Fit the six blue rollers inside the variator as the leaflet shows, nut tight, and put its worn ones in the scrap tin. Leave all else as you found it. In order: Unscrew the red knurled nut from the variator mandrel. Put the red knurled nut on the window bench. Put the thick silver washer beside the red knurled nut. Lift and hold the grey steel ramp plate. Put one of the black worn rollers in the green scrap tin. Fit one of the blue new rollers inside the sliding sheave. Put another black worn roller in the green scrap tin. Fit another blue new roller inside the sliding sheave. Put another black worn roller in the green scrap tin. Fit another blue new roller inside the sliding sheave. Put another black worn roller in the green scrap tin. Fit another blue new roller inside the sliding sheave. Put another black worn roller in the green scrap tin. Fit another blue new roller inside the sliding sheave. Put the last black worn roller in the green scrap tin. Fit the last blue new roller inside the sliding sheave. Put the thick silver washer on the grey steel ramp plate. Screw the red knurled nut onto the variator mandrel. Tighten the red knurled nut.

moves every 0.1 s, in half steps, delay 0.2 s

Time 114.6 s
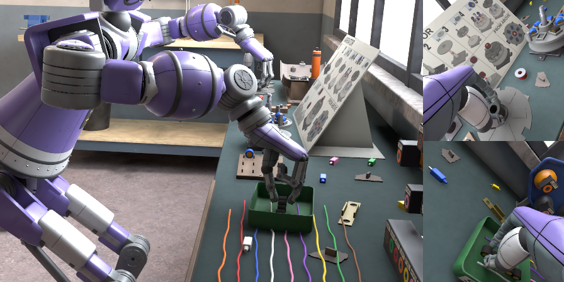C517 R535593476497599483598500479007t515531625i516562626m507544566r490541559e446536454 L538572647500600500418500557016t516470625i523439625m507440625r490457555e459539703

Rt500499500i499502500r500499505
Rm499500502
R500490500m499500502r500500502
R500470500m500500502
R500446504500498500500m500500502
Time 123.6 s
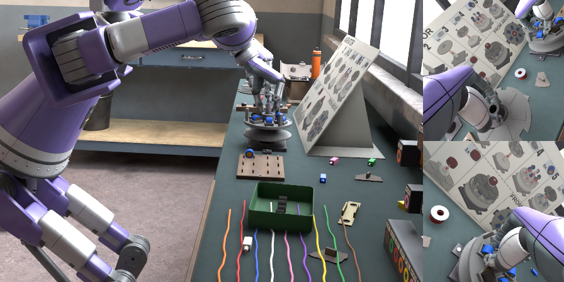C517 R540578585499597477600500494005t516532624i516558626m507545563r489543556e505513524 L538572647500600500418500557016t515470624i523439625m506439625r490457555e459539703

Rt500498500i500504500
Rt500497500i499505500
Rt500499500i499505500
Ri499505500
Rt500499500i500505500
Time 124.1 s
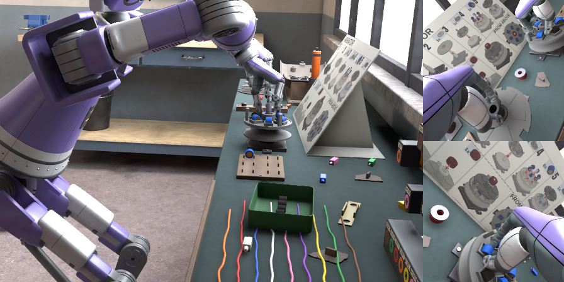C517 R540578585499597477600500494008t517530624i516561625m507545563r489543556e505513524 L538572647500600500418500557016t515470624i523439625m506439625r490457555e459539703

R501490502
R501470502i500505501
R501448502
R498434501t500501500m500499502r500499502
R492442498498482501500t499501500i500499500m500499505r500499505
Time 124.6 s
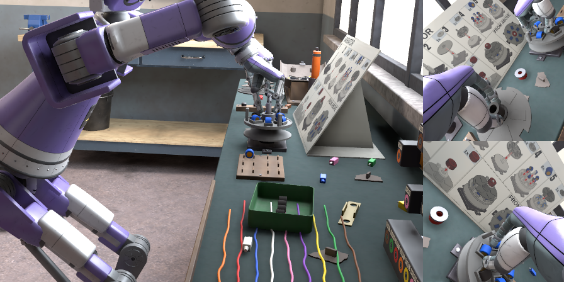C517 R540576585499597477600500494012t517529624i516566625m507545563r489543556e504512524 L538572647500600500418500557016t515470624i523439625m506439625r490457555e459539703

R485464494498452501500i500498500m500498507r501497506e484480450
R481482490500424500500m500499506r501498506e482496417
R475492488502406499500t499500500i500498500m500501504r500499505e480516397
R473500488501396502500m500501504e479536391
R474504489501394502500m500500502r500500502e477544399
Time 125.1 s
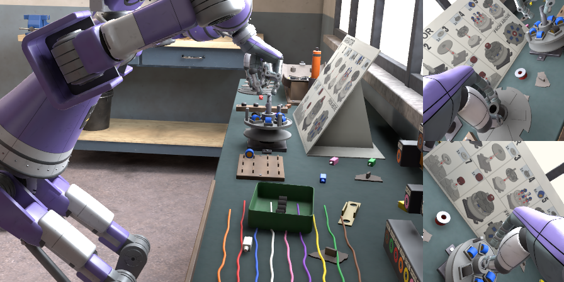C517 R537564584506597477597500524010t516529624i516566626m507543570r490540562e500507515 L538572647500600500418500557016t515470624i523439625m506439625r490457555e459539703

R481518490501418502500m500500502e482544425
R487536493502456499500e493536463
R492552498
R496558500
R497550499
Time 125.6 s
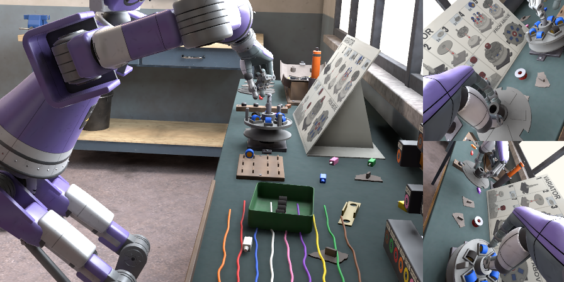C517 R532567582520597487555500583010t515529624i516564626m507544573r490540566e496516494 L538572647500600500418500557016t515470624i523439625m506439625r490457555e459539703

R500536500
R500520500
R500510500
hold
hold
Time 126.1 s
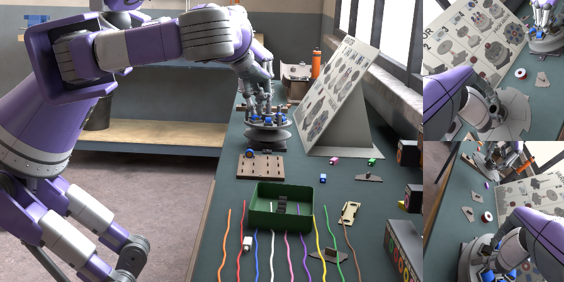C517 R532578582520597487555500584010t515529624i516564626m507544574r490540566e498522494 L538572647500600500418500557016t515470624i523439625m506439625r490457555e459539703

hold
hold
Rt501504500i500494499 Li498510497
Ri500494500
Rt501504500i500494500
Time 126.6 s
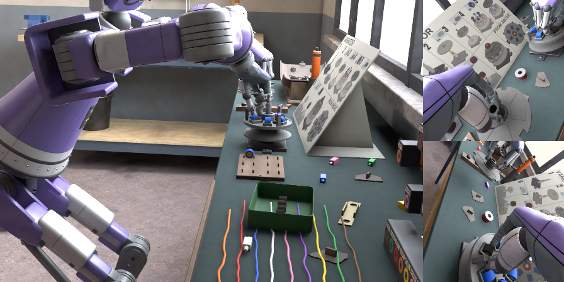C517 R532578582520597487555500584010t514530624i516564626m507544574r490540566e498522494 L538572647500600500418500557016t515470624i523439625m506439625r490457555e459539703

Rt501504500i500500499
Rt501502500i500500499
Rt501504499i501493498
Rt501507497i502487497m500500498r500501498
Rt501510497i502484496m500500497r500500497
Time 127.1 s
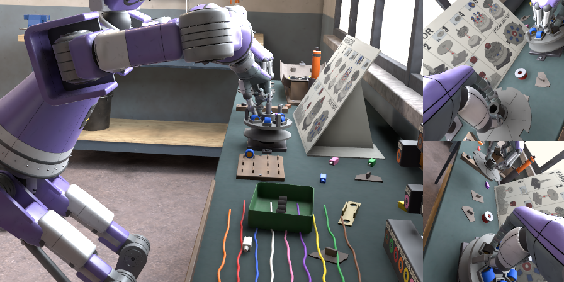C517 R532578582520597487555500584004t514533625i515562625m507544574r490540566e498522494 L538572647500600500418500557016t515470624i523439626m506439625r490457555e459539703

R500496500i502486496m500500497r500500497
R500484500t501508498i501491498m500500497r500500497
R500466500t502507498i501493498m500500497r500500497
R499448498t502506498i501495498m500500497r500500497e490468499
R499436498m500500497r500501498e487462498
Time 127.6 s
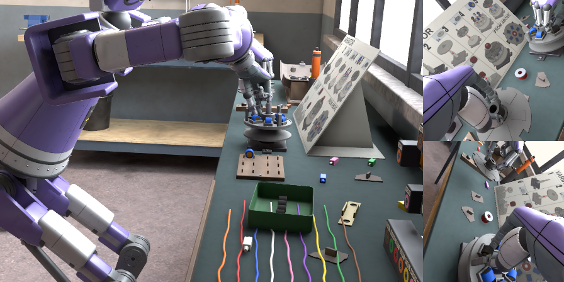C517 R532577582520597487555500584003t514533624i516558626m507544570r490540562e498522494 L538572647500600500418500557016t515470624i523439626m506439625r490457555e459539703

R500428496e485460497
R501436481498506501500t501506499
R503448451501518502500
R504468416501530502500
R506488385501538502500e445500428
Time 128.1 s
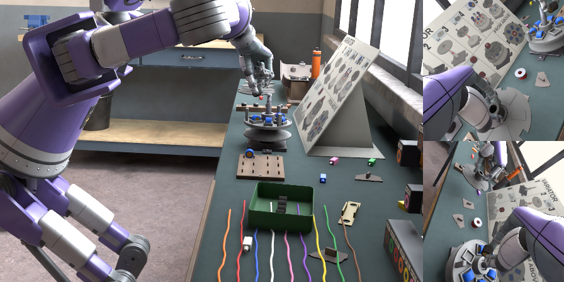C517 R532562581520597487556500583004t515532624i516559626m507544566r490541559e494513493 L538572647500600500418500557016t515470624i523439626m506439625r490457555e459539703

R505504372501542502500t501507498e437510423
R506516365501546502500t501506498e433520423
R508524364501548502500t501507498i501494498e431526428
R507526366501546502500t501508498i501492498r500501499
R507526366501546502500t501509497i501491497m500500498
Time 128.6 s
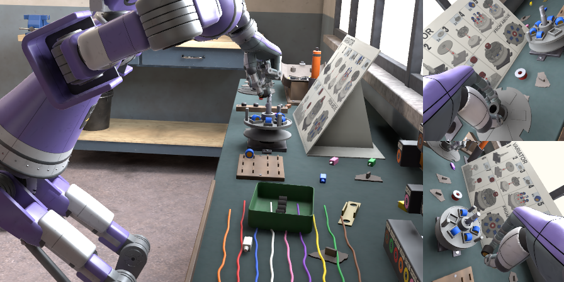C517 R533559555514598483578500563004t515533624i516559626m507544566r490541559e480515475 L538572647500600500418500557016t515470624i523439626m506439625r490457555e459539703

R506528365501548502500t501510497i501490497r500501498
R506530365501548502500t502511497i502489497m500501498r500501498e433534457
R507528366500546500500t502512496i502489496m500501498e435526465
R508528368500546500500
R507528366502546499500t501512497r500500499
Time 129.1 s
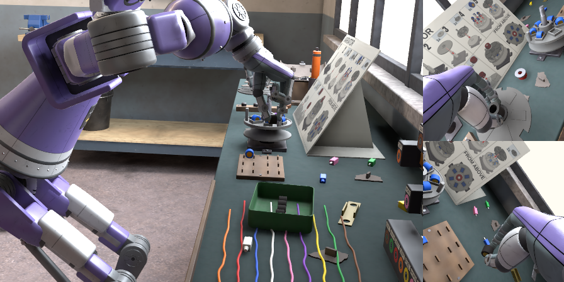C517 R535566517504598482598500521003t515533624i516558626m507544564r490543557e462524461 L538572647500600500418500557016t515470624i523439626m506439625r490457555e459539703

R505536379502542499500
R505552400500534500500t501510497i501490497
R503560435500524500500t502512496i502489496
R502552470
R501534490t502509497i502490497
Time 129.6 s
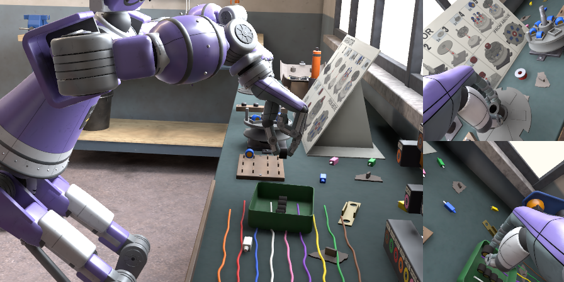C517 R536576485497599483599500484004t514533624i516558626m507545563r490543556e450531455 L538572647500600500418500557016t515470624i523439626m506439625r490457555e459539703

Rt501506498i500493498
R500506500t502505499i500495499m500499501r500500501
Rm500499502r500499502
Rm499499503r500499503
R500504500t501505499i501494498
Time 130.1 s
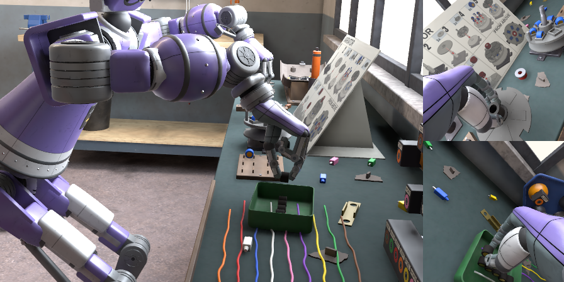C517 R536584481497599483598500479004t515533624i516559626m507545563r490543556e449534455 L538572647500600500418500557016t515470624i523439626m506439625r490457555e459539703

R500520500
R500534500
R498540501e507504501
R498534501498500501500e505500502
R500526500
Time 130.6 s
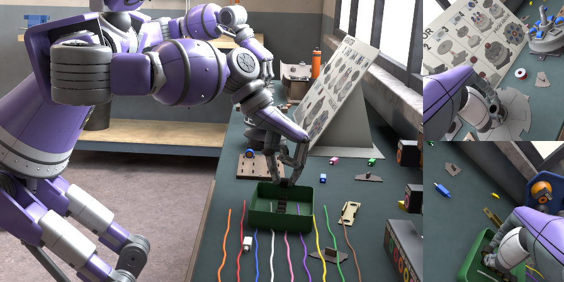C517 R536588481497599483598500479004t515533624i516559626m506544566r490542559e449535455 L538572647500600500418500557016t515470624i523439626m506439625r490457555e459539703

R500518500 Lt502482494i498511496
R500508500
hold
R500500500
hold
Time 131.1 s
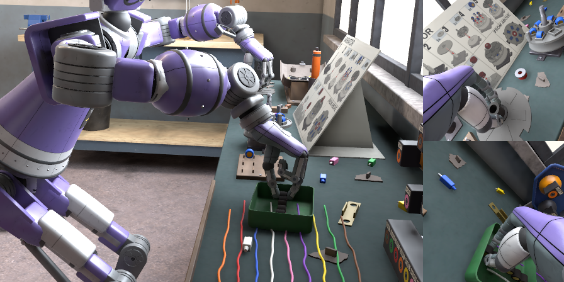C517 R536594481496598482598500479004t515533624i516559626m506544566r490542559e450535455 L538572647500600500418500557016t515470624i523439625m506439625r490457555e459539703

hold
Rt500505499i500496499m500500501
Rt500502500i500498500
Rt500499500i500501500m500500499
Rm500500499
Rt500498500i500501500
Rt501498500i500502500
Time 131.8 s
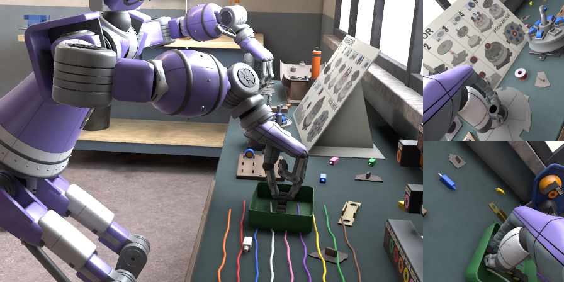C517 R536594481496598482598500479005t515531625i516560626m506544566r490542559e450535455 L538572647500600500418500557016t515470624i523439625m506440625r490457555e459539703

Rt500496500i499505500m500500501
Rt500497500m500499503r500499503
Rt500499500m500498504r500499505
Rm500498504r500499505
Rm500499503r500499504
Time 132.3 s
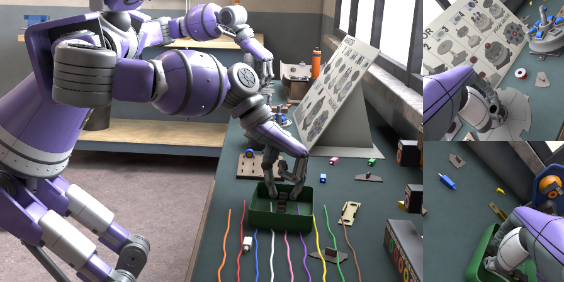C517 R536594481496598482598500479011t515528625i515564626m506543568r490541561e450535455 L538572647500600500418500557016t515470624i523439625m506440625r490457555e459539703

Rm500500502
Rm500501502
R500484500r500500501
R498462501
R497438506m500501502
R497426515500496500500
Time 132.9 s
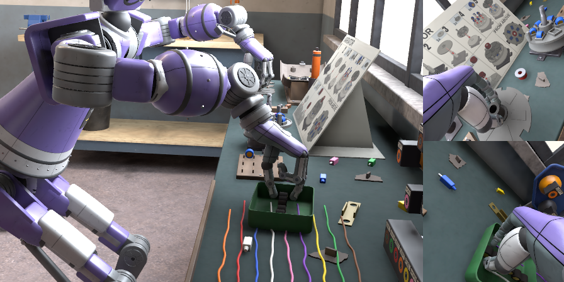C517 R536593481496598482598500479011t515528625i515565626m506542572r490540566e450535455 L538572647500600500418500557016t515470624i523439625m506440625r490457555e459539703

R493440542500472500500
R486466571498442501500
R482486592497424499500
R479494600497420499500e499494503
R479498607497418499500e512488505
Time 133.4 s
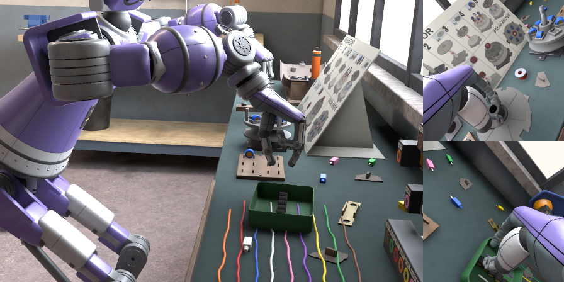C517 R535579489500598481600500499011t515528625i515565626m506543574r490540566e449533455 L538572647500600500418500557016t515470624i523439625m506440625r490457555e459539703

R479498605498420501500
R479500607500418500500
R479500607499418498500
R479500607501418497500
R479500605499418498500e558486523
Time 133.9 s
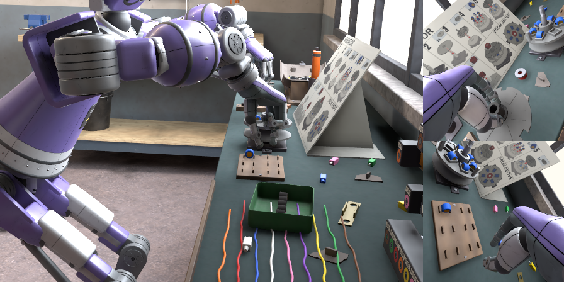C517 R531577513512598482581501559011t515528625i515565626m506543574r490540566e452531456 L538572647500600500418500557016t515470624i523439625m506440625r490457555e459539703

R483510594500424500500e563490527
R487522580502436499500e558500528
R492532552502458499500
R495534523
R498524505
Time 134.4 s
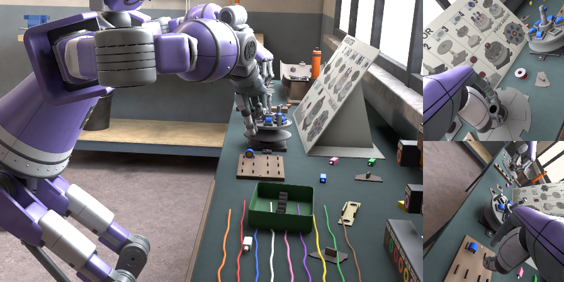C517 R526579542523597495518500598011t515528625i515565626m506543574r490540566e467529462 L538572647500600500418500557016t515470624i523439625m506440625r490457555e459539703

hold
hold
hold
hold
hold
R499500498
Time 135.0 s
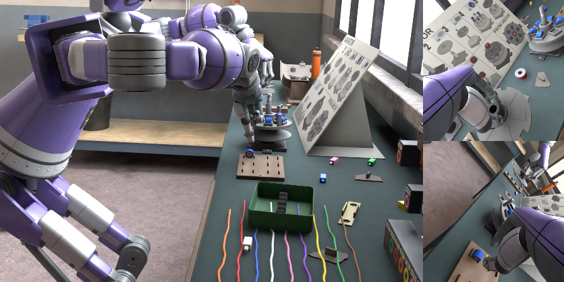C517 R525584545523597497511500599011t515528625i515565626m506543574r490540566e470531463 L538572647500600500418500557016t515470624i523439625m506440625r490457555e459540703

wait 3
R499514498
R501528497
R501534497
R502530499
R500522500
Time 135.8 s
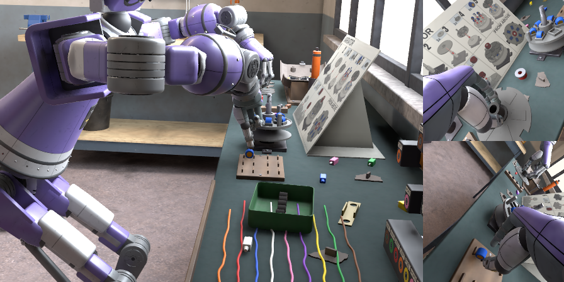C517 R525588544523597497511500599011t515528625i515565626m506543574r490540566e469532463 L538572647500600500418500557016t515470624i523439625m506440625r490457555e459540703

R500516500
R500508500500502500500
hold
R500500500
hold
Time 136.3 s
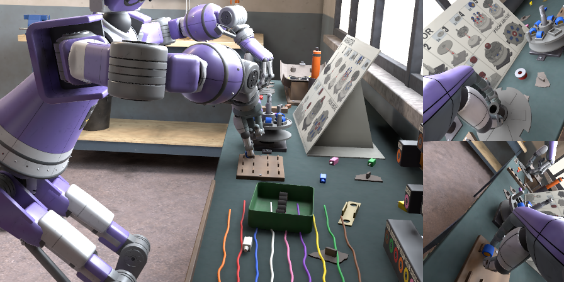C517 R525592544523597497511500599011t515528625i515565626m506543574r490540566e470534463 L538572647500600500418500557016t515470624i523439625m506440625r490457555e459540703

Rt500503500i501495500
Rt500506500i501493500
Ri501492500
Rt500505500i501492500
Rt500502499i500495498
Rt500507498i501492497m500500499r500500499
Rt501512496i502489495m500500497r500500497
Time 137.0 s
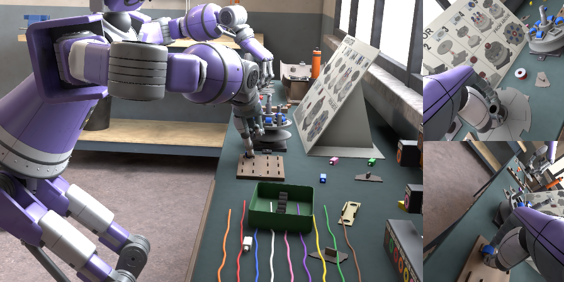C517 R525592544523597497512500599004t515532625i516559627m506543574r490540566e470534463 L538572647500600500418500557016t515470624i523439625m506440625r490457555e459540703

Rt501514496i502489496
R500498500i502488496m500500497r500500497
R500486500m500500497r500500497 Lt501481494m500510496
R500472500m500500497
R499452503m500500497r500500497e497478499
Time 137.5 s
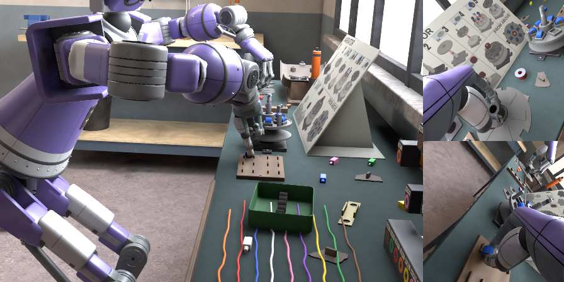C517 R525592544523597497512500599003t515533624i516558626m506543572r490540563e470534463 L538572647500600500418500557016t515470624i523439625m506440625r490457555e459540703

R499432507500502500500e500470504
R503412521500512500500t502513496m500500497r500501497e508456511
R506402536500526500500e519446522
R510396552500536500500m500500497r500501498e531434536
R512402564500538500500e537426548
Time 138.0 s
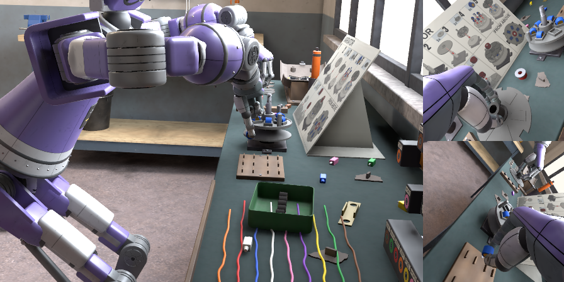C517 R526578546523597497515500599003t515533624i517558626m506544567r490541559e470528464 L538572647500600500418500557016t515470624i523439625m506439625r490457555e459539703

R514430581500536500500e551430564
R516462592500536500500t502512496m500501498r500501499e566456576 L500498500
R519484601500534500500
R519498601502532499500
R514516581502524499500
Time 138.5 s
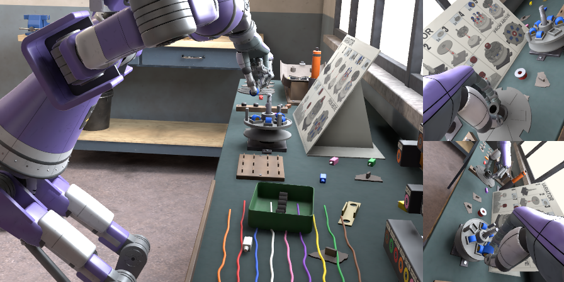C517 R529558563521597489545501589003t515533624i517558626m506544564r490542557e482512478 L538572647500600500418500557016t515470624i523439625m506439625r490457555e459539703

R508534557502518499500
R505552529
R503558510e516520512
R500550500
R499532498
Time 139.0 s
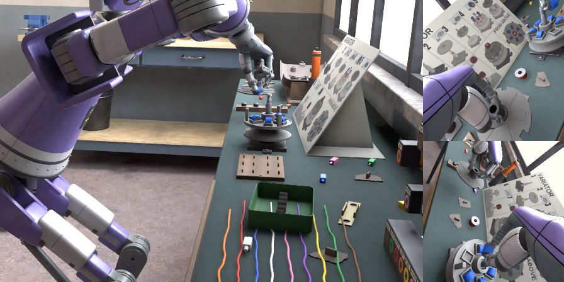C517 R532564582518597485562500579003t515533624i517558626m506545563r490542556e494509496 L538572647500600500418500557016t515470624i523439625m506439625r490457555e459539703

R497518499
hold
hold
hold
R502510499500498500500
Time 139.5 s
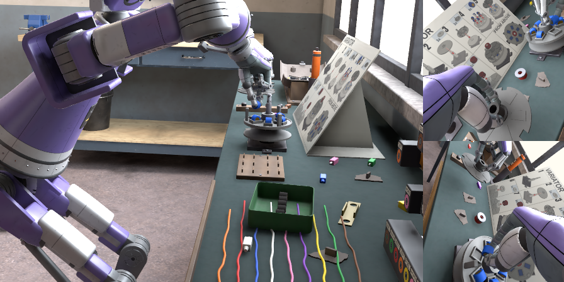C517 R532572582518597486561500579003t515533624i517558626m506545563r490542556e496512496 L538572647500600500418500557016t515470624i523439625m506439625r490457555e459539703

R503522501500496500500
R503526501
R501522502
R498520501
R498518501
R499512498
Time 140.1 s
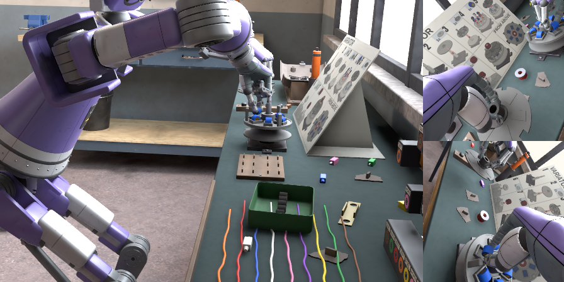C517 R533575582519597486560500580003t515533624i517558626m506545562r490542556e497515496 L538572647500600500418500557016t515470624i523439625m506439625r490457555e459539703

Rt503512497r500501500
hold
hold
Rt502506498i501493498
Rt500500499i500499500r500499500
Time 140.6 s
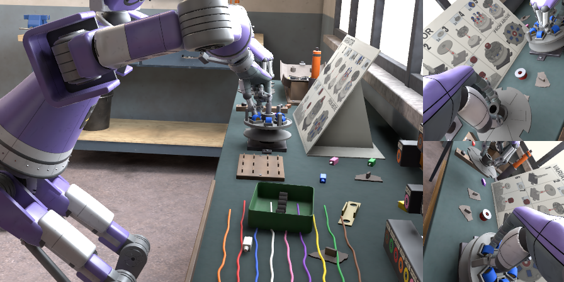C517 R532578582519597486560500580003t515533624i517558626m506545562r490543556e497517496 L538572647500600500418500557016t515470624i523439625m506439625r490457555e459539703

Rt500499500i500501500
Rt500498500i500502500
Rt501498500
Rt501497500i500502500
Rt501494500i499506499m500499504r500499504
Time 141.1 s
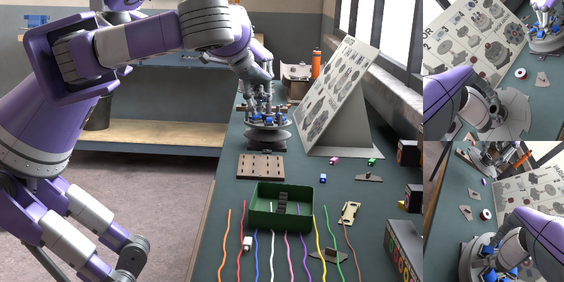C517 R532578582519597486560500580005t514532624i517560626m506545562r490542556e497517496 L538572647500600500418500557016t515470624i523439625m506439625r490457555e459539703

Rt501493501r500499505
Rt502492501i499503500m500499508r500499505
Ri499501500m500500505r500499505
R498490501t503493501i499501500r500499505
R498470501m500500502e493480499
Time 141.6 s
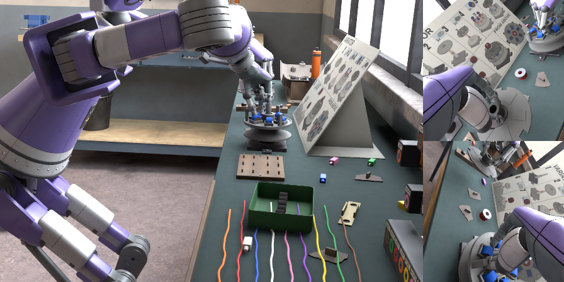C517 R533578582518597486560500580009t513529624i516564625m507543567r490541561e497517496 L538572647500600500418500557016t515470624i523439625m506439625r490457555e459539703

R500446500m500500502e487464500
R500426500t500502500i500499500m500500502
R500412496t499505500i500499500m500500502 L500494491
R497410490t499505500m500500502 L500486479
R493424467501504502500t499504500e477490469 L499474457
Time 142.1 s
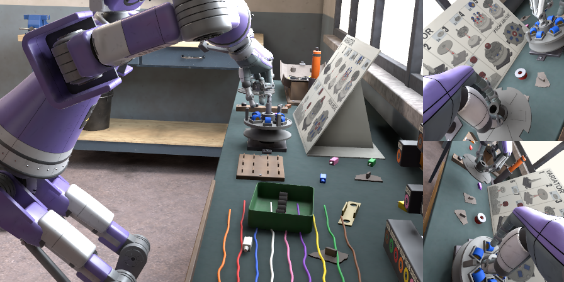C517 R532569582519597486560500580016t516523625i515566625m507543572r490540566e495511496 L538572647500600500418500557016t515470624i523439625m506439625r490457555e459539703

R484450433503510505500 L501462436
R478470405507514508500 L502456417
R478482396507514510500 L502452412499498498500
R478490396507514510500 L501454413
R476490397507514508500 L501456413500498500500e580492454
